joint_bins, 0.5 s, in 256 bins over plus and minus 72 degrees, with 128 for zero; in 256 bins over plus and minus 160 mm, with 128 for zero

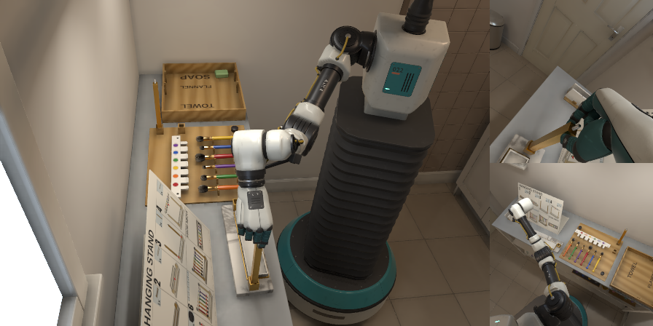R joints 60 15 70 28 -93 -22, 662 -305 223, 2 2 -100, 92 38 2, 2, tips 16 36 124, 16 60 125, 7 45 63, -10 43 56, -21 42 51. Torso joints 345. Base. Camera 1264 -243 1016, -72 -13 -68, -23 97 6

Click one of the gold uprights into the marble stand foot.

128 128 128 128 128 128 0 128 128 128 128 128 128 128 128 128 128 128 128 128 128 128 128 128 128 128
